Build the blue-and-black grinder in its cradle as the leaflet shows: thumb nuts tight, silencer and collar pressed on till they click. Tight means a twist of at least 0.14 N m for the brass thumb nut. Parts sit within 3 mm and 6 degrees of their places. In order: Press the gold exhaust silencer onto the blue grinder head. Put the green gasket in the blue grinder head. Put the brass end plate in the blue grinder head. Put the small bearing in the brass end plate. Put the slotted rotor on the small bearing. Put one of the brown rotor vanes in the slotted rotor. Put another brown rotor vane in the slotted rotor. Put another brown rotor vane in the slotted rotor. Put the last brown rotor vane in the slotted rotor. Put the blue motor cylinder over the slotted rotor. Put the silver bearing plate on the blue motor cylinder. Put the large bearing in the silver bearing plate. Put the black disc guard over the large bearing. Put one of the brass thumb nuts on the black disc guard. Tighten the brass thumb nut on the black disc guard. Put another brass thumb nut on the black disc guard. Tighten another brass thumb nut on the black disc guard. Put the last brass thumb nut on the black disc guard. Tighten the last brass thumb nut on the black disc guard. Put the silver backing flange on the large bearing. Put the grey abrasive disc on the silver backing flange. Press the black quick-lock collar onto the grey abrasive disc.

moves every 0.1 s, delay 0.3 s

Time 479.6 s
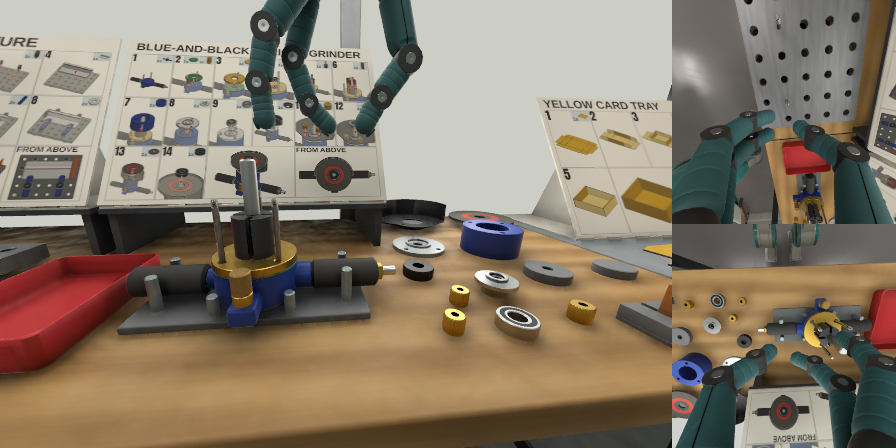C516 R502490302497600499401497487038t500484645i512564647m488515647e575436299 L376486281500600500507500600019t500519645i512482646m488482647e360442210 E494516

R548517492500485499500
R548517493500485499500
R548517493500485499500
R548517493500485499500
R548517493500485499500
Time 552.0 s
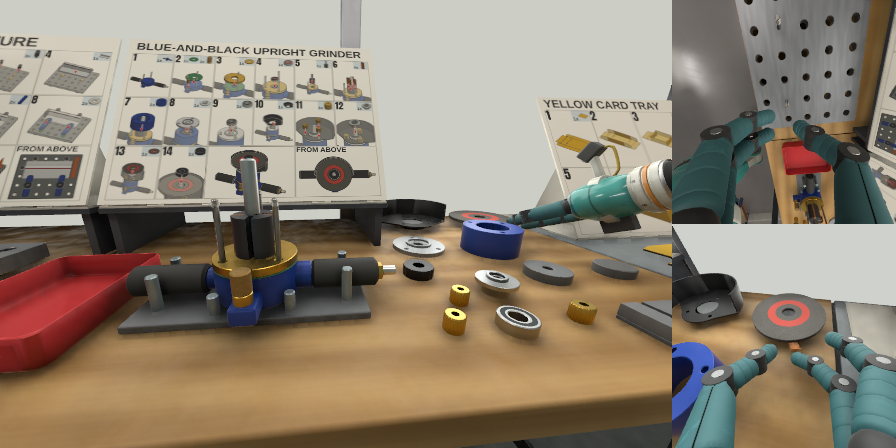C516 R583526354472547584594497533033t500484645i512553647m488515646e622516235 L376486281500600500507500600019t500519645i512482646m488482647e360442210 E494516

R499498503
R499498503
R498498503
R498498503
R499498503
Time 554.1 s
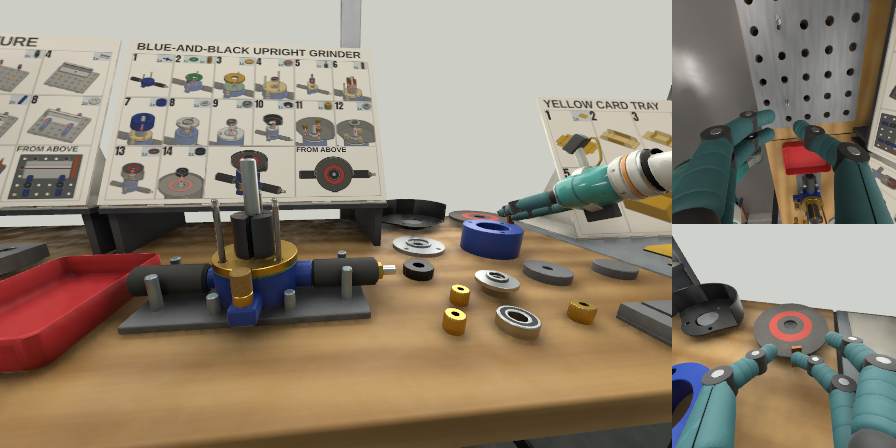C516 R582523358473547584594497533033t500484645i512553647m488515646e621515240 L376486281500600500507500600019t500519645i512482646m488482647e360442210 E494516

hold
R500500499
R501500497
R502499495
R503497494
R504496492
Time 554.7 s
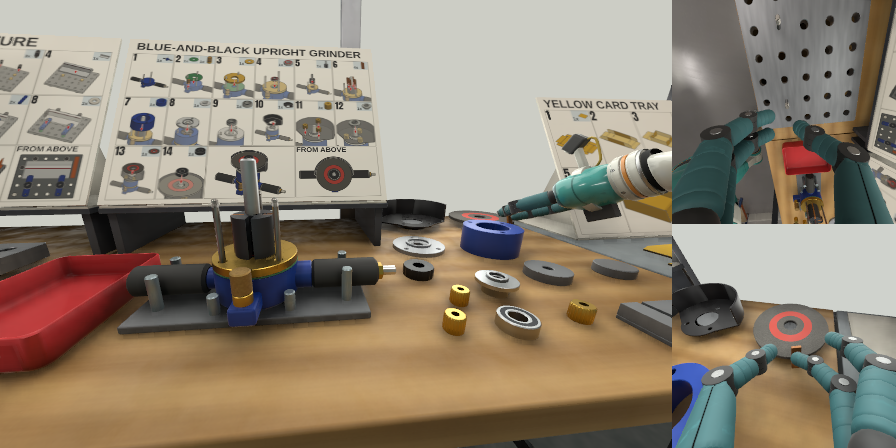C516 R582523358473547584594497533033t500484645i512553647m488515646e621515241 L376486281500600500507500600019t500519645i512482646m488482647e360442210 E494516

R504495490
R504493490
R504494491
R502496495
hold
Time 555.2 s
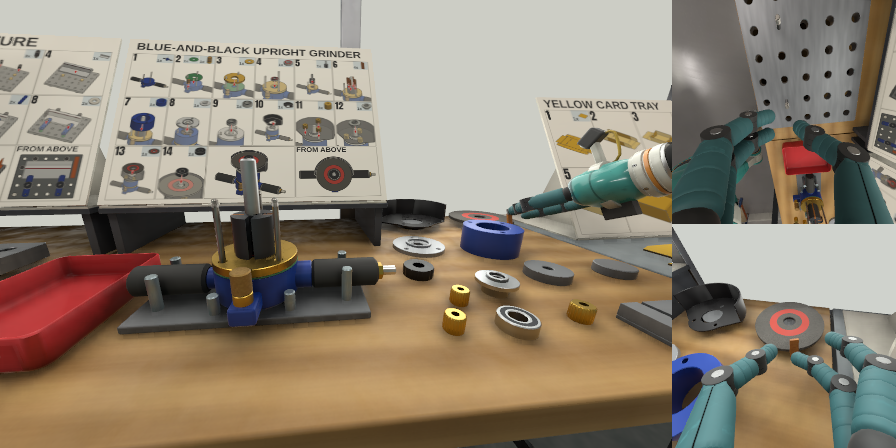C516 R583521354473547584594497533033t500484645i512553647m488515646e623514237 L376486281500600500507500600019t500519645i512482646m488482647e360442210 E494516

hold
R500500500i500494500m500502499
Rm500505501
hold
Ri500495500m500505501
Ri500495500m500505501
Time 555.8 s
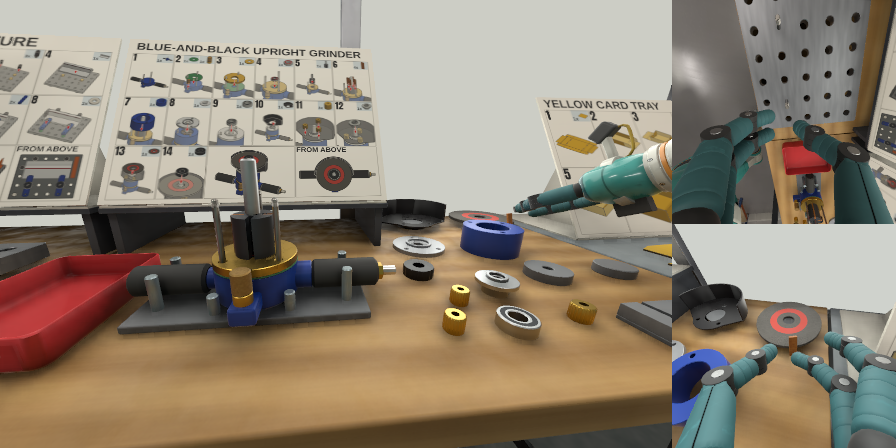C516 R584520352472547584594497533032t500484645i512550647m488515646e624513235 L376486281500600500507500600019t500519645i512482646m488482647e360442210 E494516

Rm500506501
Ri500496500m500506501
Ri500497501m500506501
Ri500497501m500506501
Ri500497501m500506501
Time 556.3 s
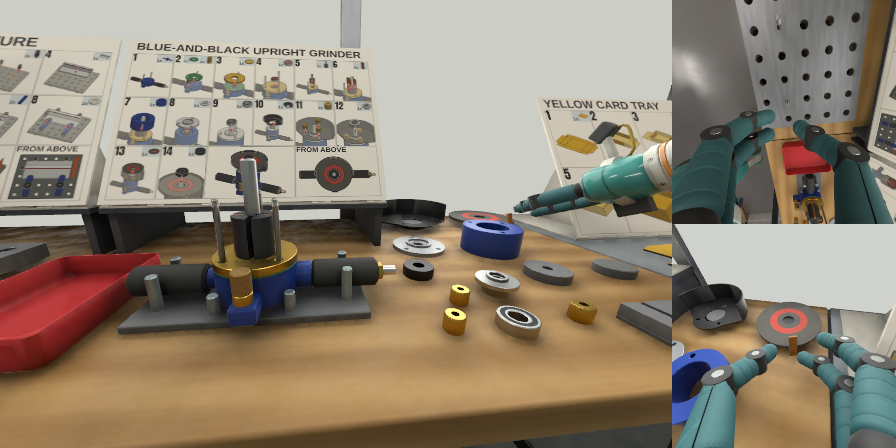C516 R584520352472547584594497533032t500484645i512544647m488522648e624513235 L376486281500600500507500600019t500519645i512482646m488482647e360442210 E494516

Ri500496500m500506501
Ri500496500m500506500
R500499500499499500500i500496500m500505500
R500495500494494498500m500505500
R500490501488490495500i500497500m500505500
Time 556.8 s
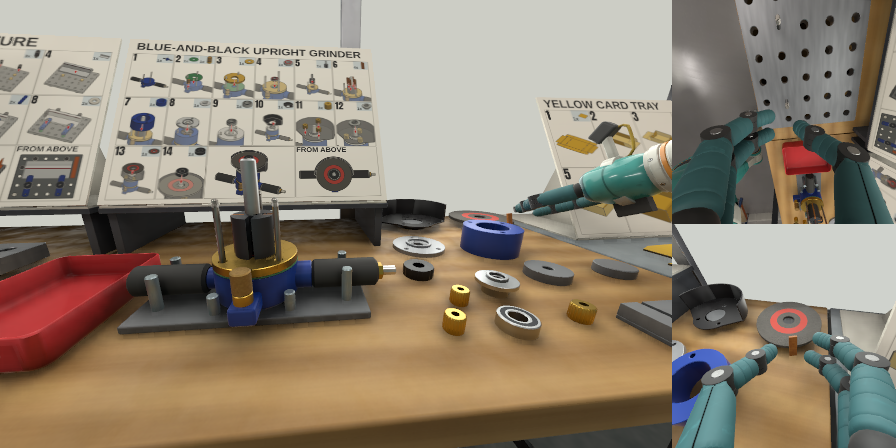C516 R584520352472547584594497533034t500484645i512539647m488532649e624513235 L376486281500600500507500600019t500519645i512482646m488482647e360442210 E494516

R500488502485488493500i500497500m500505500
R499488503484487492500i500497500m500505500
R499488503484486492500i500497500m500505500
R500489504485486491500i500497500m500505500
R500491505485486490500i500497500m500505500
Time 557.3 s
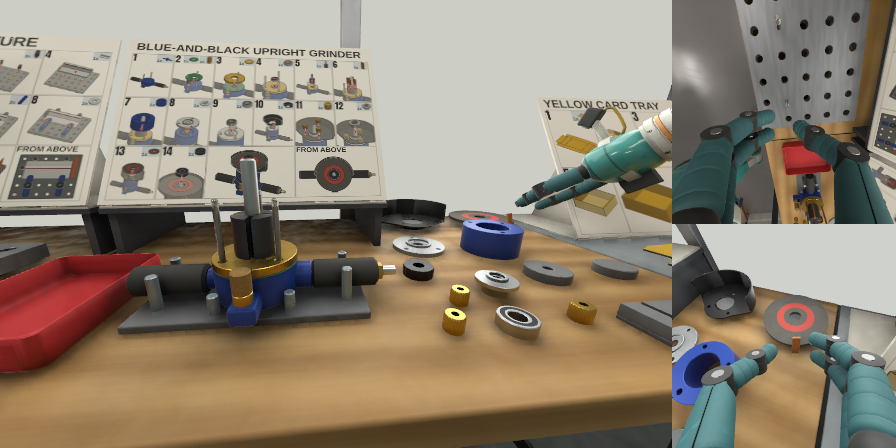C516 R584516352465563569588497547036t500484645i512535648m488538649e629500242 L376486281500600500507500600019t500519645i512482646m488482647e360442210 E494516

R500492506485487490500i500497500m500505500
R500493507486487489500i500497500m500505500
R500494507486487488500i500497500m500505500
R500495508487487487500i500497500m500505499
R500497510487487487500i500497500m500505499
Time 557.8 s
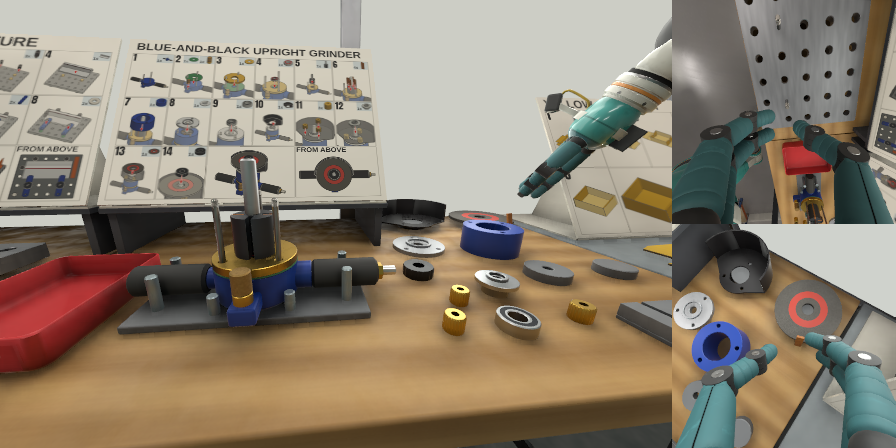C516 R584511353463583541575500567037t500484645i512531648m488545649e627484261 L376486281500600500507500600019t500519645i512482646m488482647e360442210 E494516

R500499511488487486500i500497500m500505499
R499500511488487486500i500497500m500505499
R499501511489487485500i500497500m500505499
R499503510490487485500i500497500m500505499e467482528
R500508509491489486500i500497500m500505499e471485521
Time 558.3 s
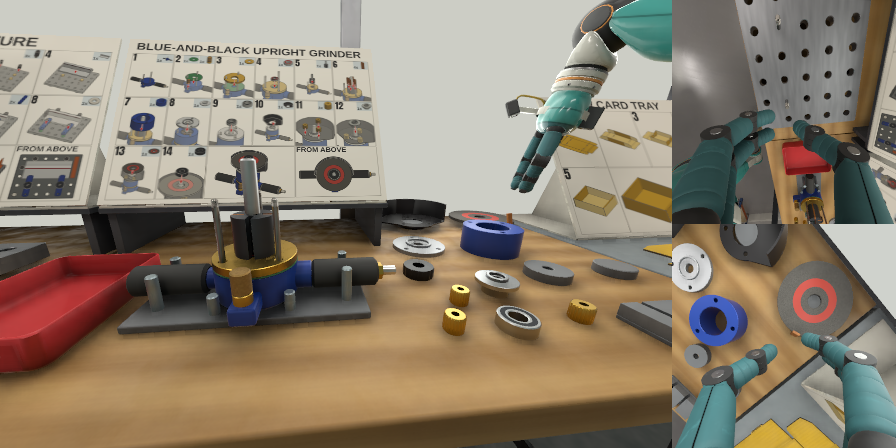C516 R584509357480598507554505584038t500484645i512527648m488552648e613478282 L376486281500600500507500600019t500519645i512482646m488482647e360442210 E494516

R501512508494491488500i500497500m500505499
R500516504497495493500i500497500m500504499
R500514501i500497500m500503500
R500510500i500497500m500502500
R500504500500500500500i500497500m500502500
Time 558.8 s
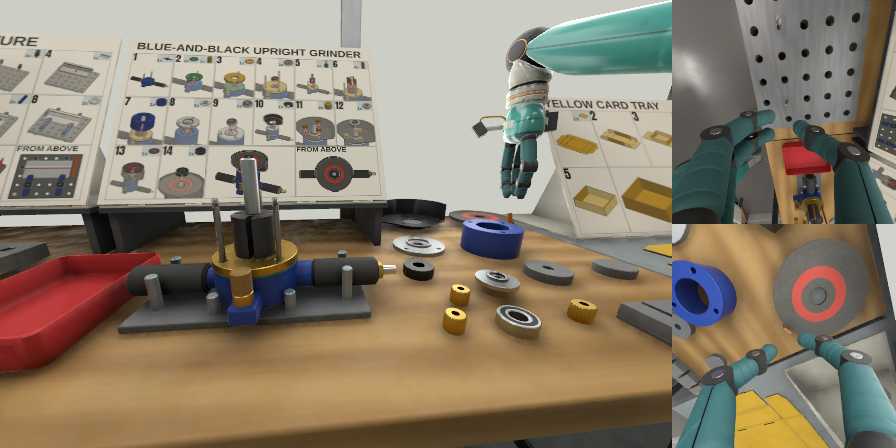C516 R585513361503599489538509592040t500484645i512523648m488558647e596471296 L376486281500600500507500600019t500519645i512482646m488482647e360442210 E494516

Ri500496499m500502500
R500501500m500502500
Ri500496499m500502500
hold
hold
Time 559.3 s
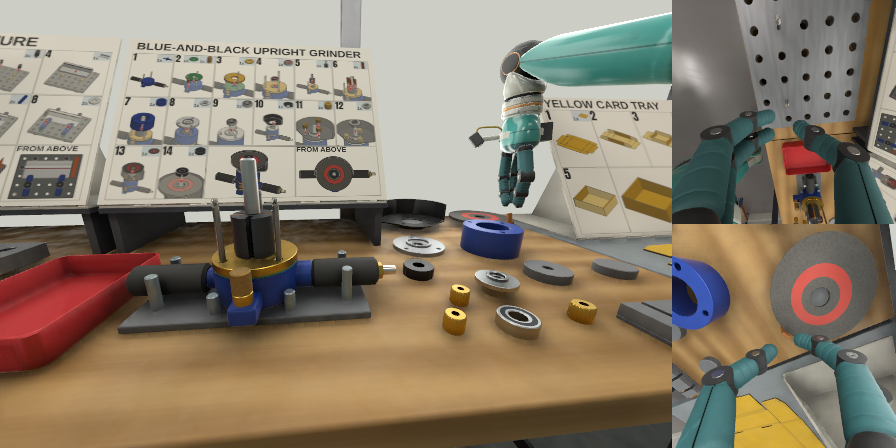C516 R585517362505599488537509592039t500484645i512519647m488562647e595473296 L376486281500600500507500600019t500519645i512482646m488482647e360442210 E494516

R499505500501499499500
R498511501502499499500
R499513500502499499500
R500511499
R500509499
R500508499
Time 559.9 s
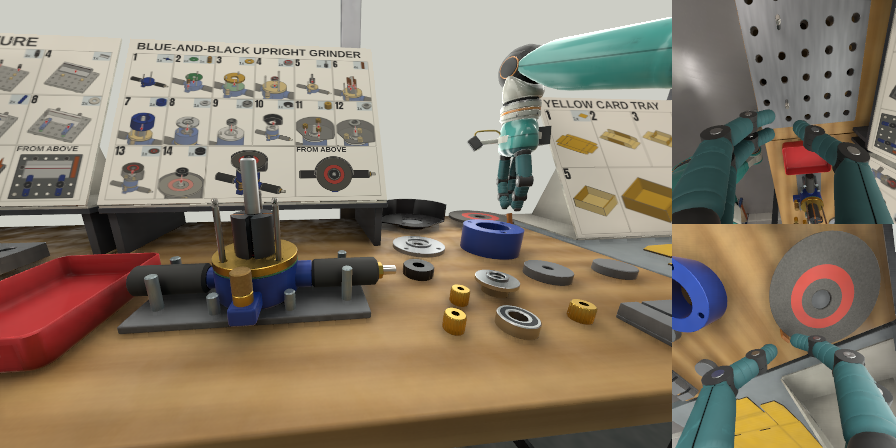C516 R585520362506599490537507593038t500484645i512515646m488564647e596474296 L376486281500600500507500600019t500519645i512482646m488482647e360442210 E494516

R500505499
hold
hold
Rt500503501i500498501
Rt500505499i500495498
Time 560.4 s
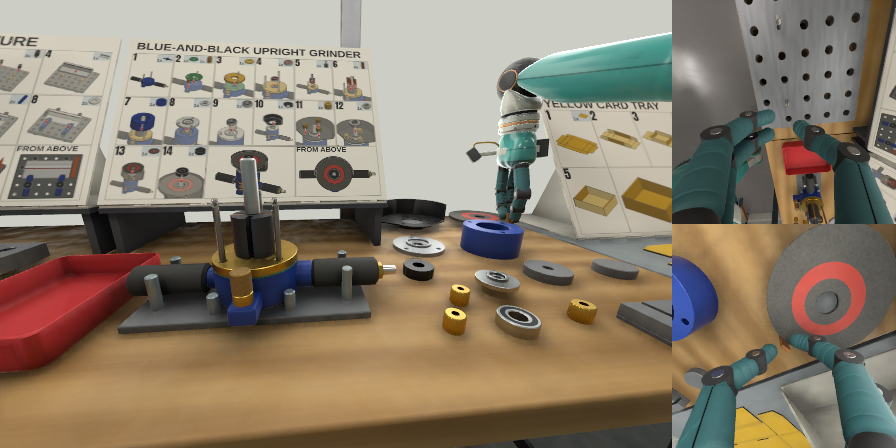C516 R585524361507599491536506593038t500484645i512515646m488564647e597477295 L376486281500600500507500600019t500519645i512482646m488482647e360442210 E494516

hold
Rt500506498i500495499
Rt500505498i500495498
Rt500505499
Rt500505499i500495498
Rt500504499i500496498
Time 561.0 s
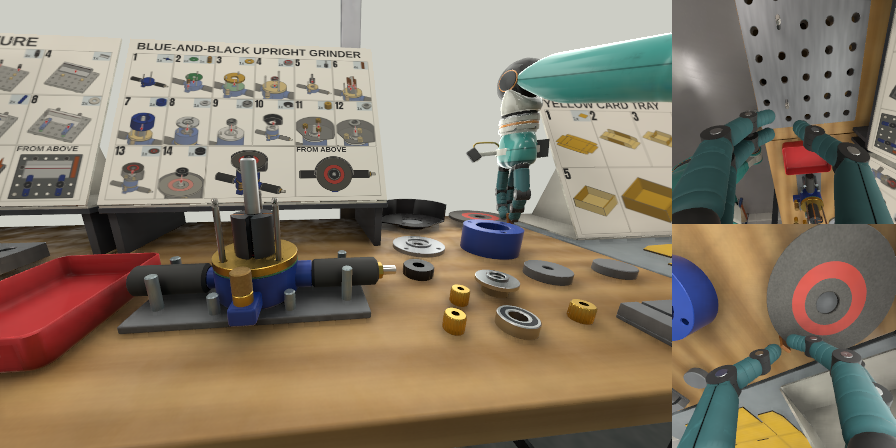C516 R585524361507599491536506593031t500489644i512510645m488564647e597477295 L376486281500600500507500600019t500519645i512482646m488482647e360442210 E494516

Rt500505499i500496498
Rt500505498
Ri500496498
hold
Rt500503499
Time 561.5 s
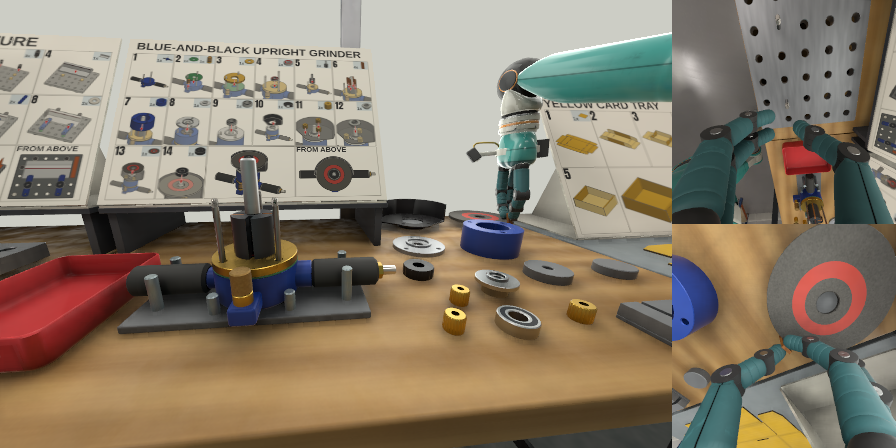C516 R585524361507599491536506593025t500494644i512508644m488564647e597477295 L376486281500600500507500600019t500519645i512482646m488482647e360442210 E494516

R500497500
R500493500501500500500
R501489499503500502500
R501488497505500504500
R502488496505500504500
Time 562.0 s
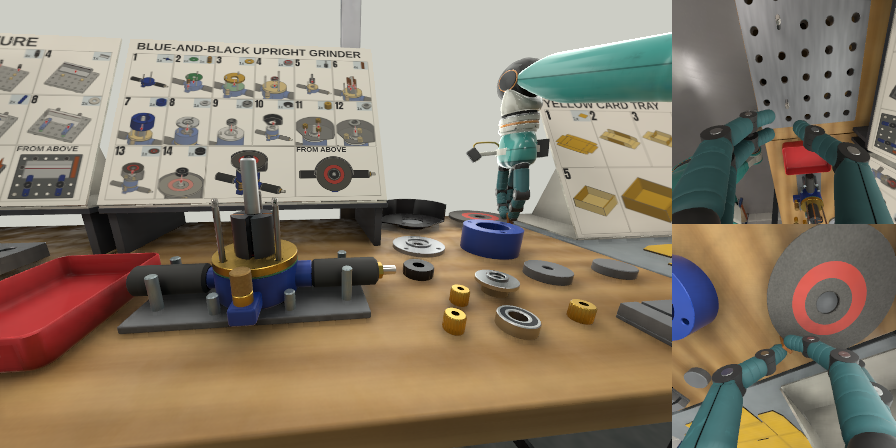C516 R585524361507599491536506593024t500495644i512508644m488564647e597476295 L376486281500600500507500600019t500519645i512482646m488482647e360442210 E494516

R502489496505500504500
R501493498503500503500
hold
hold
R490491495500497500500
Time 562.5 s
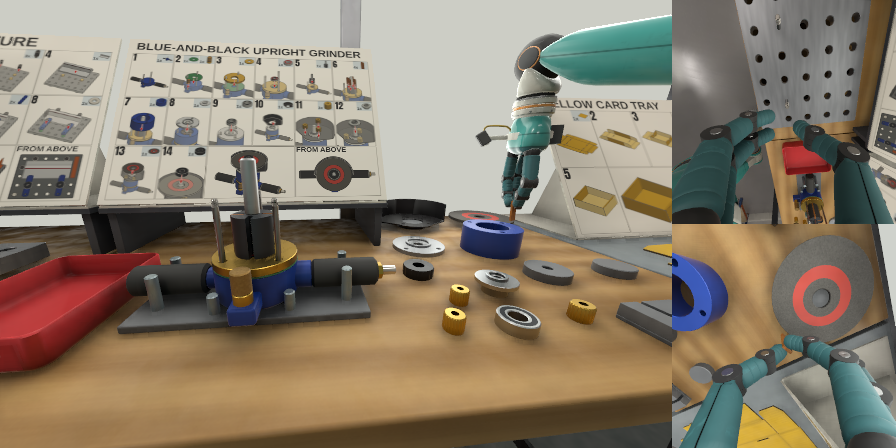C516 R585517360501600499536500593024t500495644i512508644m488564647e603475290 L376486281500600500507500600019t500519645i512482646m488482647e360442210 E494516

R479482488500493500500e503492498
R468480481500489500500e505486497
R459483475500486500500e505484497
R455485473500484501500e501484500
R455485473499484501500e497484502
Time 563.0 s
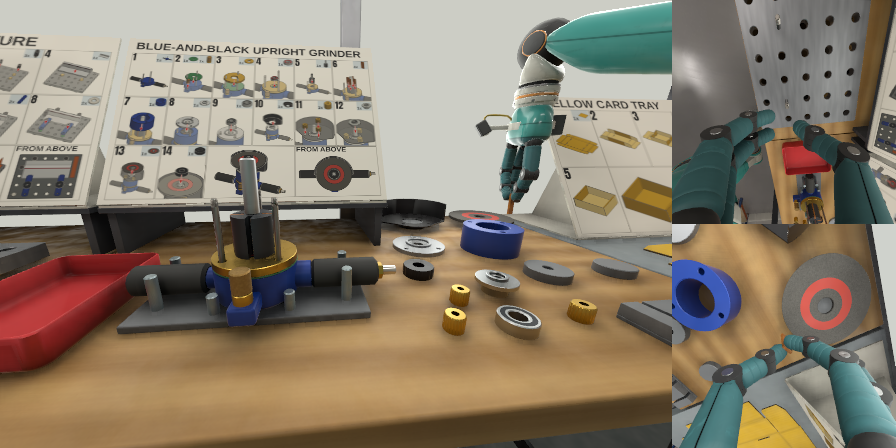C516 R581513358500600500531500595024t500495644i512508644m488564647e605474290 L376486281500600500507500600019t500519645i512482646m488482647e360442210 E494516

R454484473499484500500e492485506
R454485473499484500500e489484508
R454485473499484501500e487485509
R455484473499484501500e485482509
R455485473499485500500e481485511
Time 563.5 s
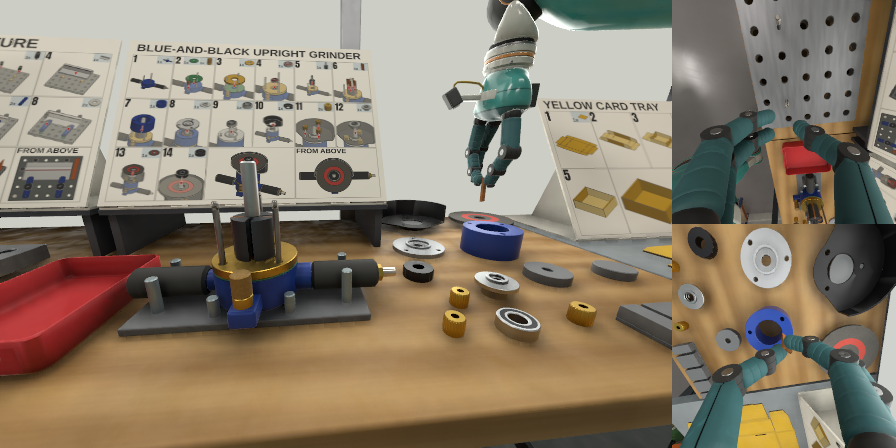C516 R557505344501600501503499600024t500495644i512508644m488564647e604465290 L376486281500600500507500600019t500519645i512482646m488482647e360442210 E494516

R455484474500485500500e478481511
R455485474500484501500e474483512
R455484474499484501500e473483511
R455485473499485500500e469483511
R455484474500485500500e466483510
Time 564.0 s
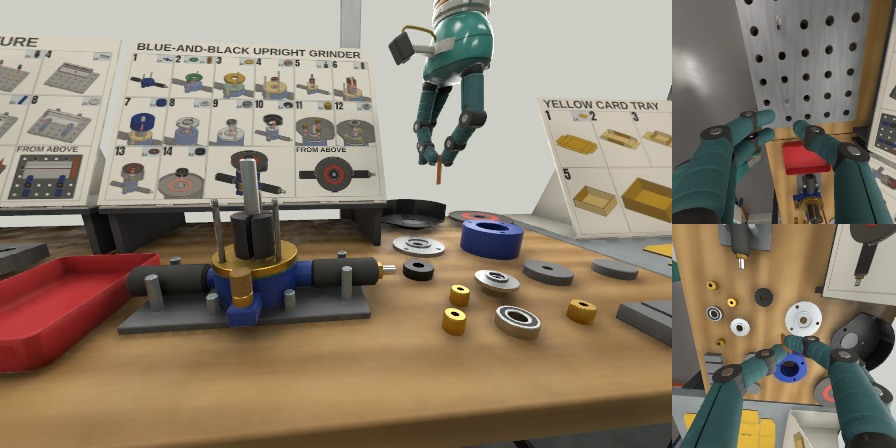C516 R531496330501600500473500596024t500495644i512508644m488564647e595456296 L376486281500600500507500600019t500519645i512482646m488482647e360442210 E494516

R455485474500484501500
R455485474499484501500e462484507
R455485474499484500500e459480505
R455484474500485500500e457481501
R455487474500485501500
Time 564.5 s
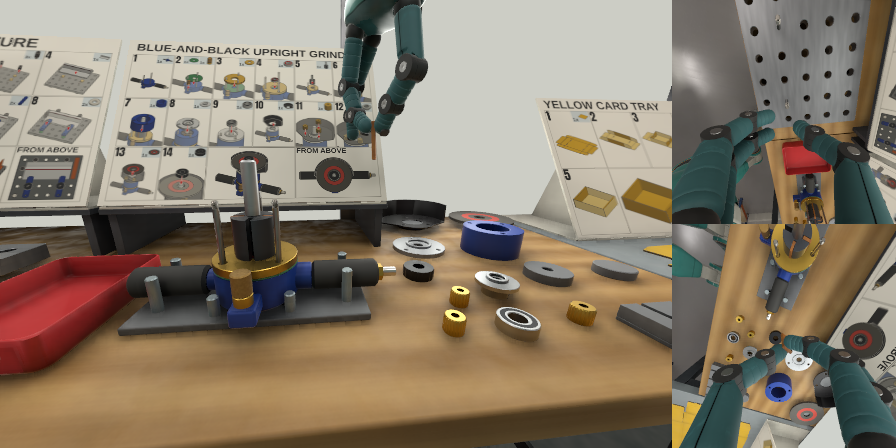C516 R509488317500600500448500586024t500495644i512508644m488564647e577447302 L376486281500600500507500600019t500519645i512482646m488482647e360442210 E494516

R459493476500486501500
R473507485500491500500
R489524494500496500500
R498532501
R500533504
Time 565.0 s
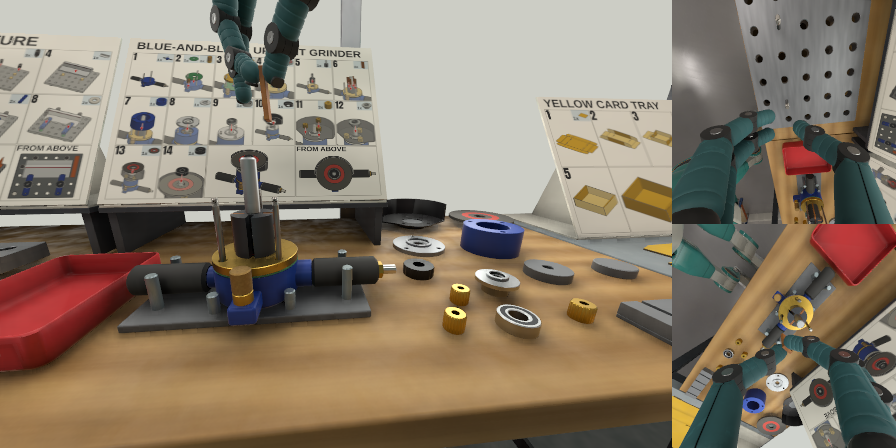C516 R484480303500600500426500567024t500495644i512508644m488564647e554439303 L376486281500600500507500600019t500519645i512482646m488482647e360442210 E494516

R499529504
R499523503500500501500
R500514502
R501506501
hold
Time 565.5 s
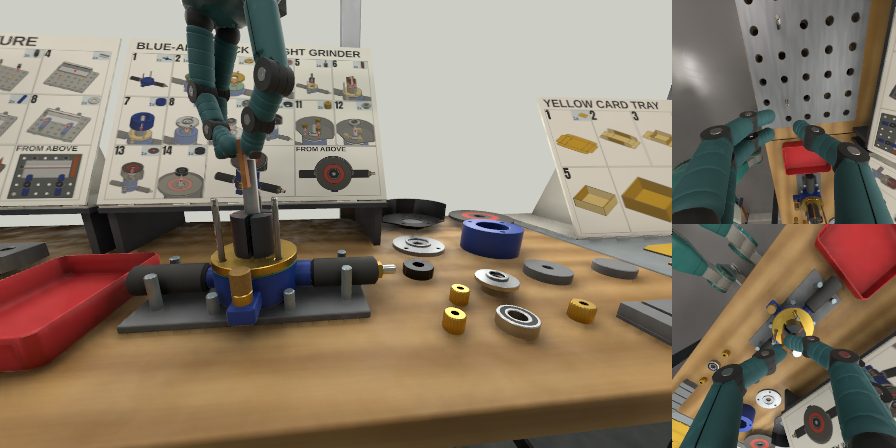C516 R478495302500600500422500562024t500495644i512508644m488564647e552447305 L376486281500600500507500600019t500519645i512482646m488482647e360442210 E494516

R500500500
hold
hold
R500502499503500503500
R500505498505501505500
R501505498504501504500
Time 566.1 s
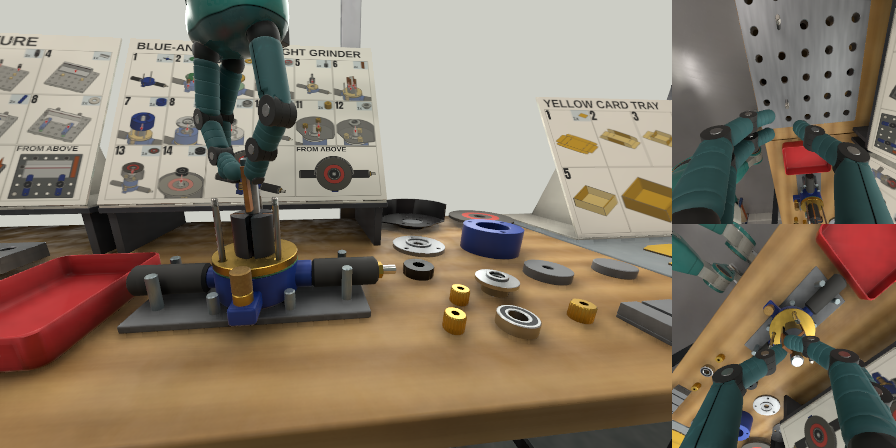C516 R478499302500600500422500562024t500495644i512508644m488564647e552450306 L376486281500600500507500600019t500519645i512482646m488482647e360442210 E494516

R501504499
R500503500
hold
hold
hold
